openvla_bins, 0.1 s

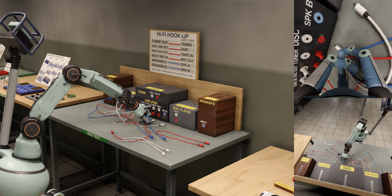R 22 143 2449, 62 60 51, -61 77 -17, 13, tips 0 28 102, 7 3 142, 4 -7 132. Base. Camera 745, 0 -97 -24

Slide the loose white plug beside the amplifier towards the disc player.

128 128 128 128 128 128 27 128 128 128 128 128 128 129 127 125 128 128 128
